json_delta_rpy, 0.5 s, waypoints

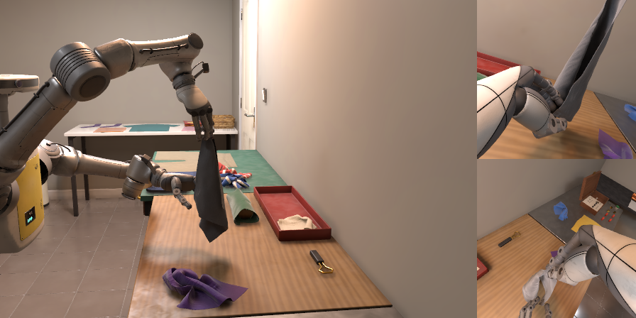R 648 -70 375, 20 24 -95, 30 -94 -18, 0, tips 18 46 135, 26 54 136, 8 52 136, -11 52 132. L 610 -32 158, 32 -78 -54, -95 -30 -14, 23, tips 15 -31 134, 25 -71 135, 7 -70 135, -11 -71 132. Base. Camera 577 -1319 571, 13 97 -21, 99 -13 1

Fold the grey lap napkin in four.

{"right": {"position": {"x": -0.1, "y": 0.0, "z": 0.1}, "rotation": {"roll": 0.0, "pitch": 0.0, "yaw": -0.1}, "thumb": {"thumb_x": 4.2, "thumb_y": 32.4, "thumb_z": -15.9}, "index": {"index_x": -6.0, "index_y": -18.6, "index_z": -9.1}, "middle": {"middle_x": -2.6, "middle_y": -10.5, "middle_z": -6.1}, "ring": {"ring_x": 0.0, "ring_y": 0.5, "ring_z": 0.0}}, "left": {"position": {"x": 3.6, "y": -4.2, "z": -1.2}, "rotation": {"roll": 1.0, "pitch": 0.2, "yaw": 0.0}, "thumb": {"thumb_x": 0.1, "thumb_y": 0.3, "thumb_z": 0.1}, "index": {"index_x": 0.0, "index_y": -0.2, "index_z": 0.0}, "middle": {"middle_x": 0.0, "middle_y": 0.3, "middle_z": -0.7}, "ring": {"ring_x": 0.0, "ring_y": 0.1, "ring_z": 0.0}}, "base": {"forward": 0.1, "left": 0.1, "turn_left": 0.0}}
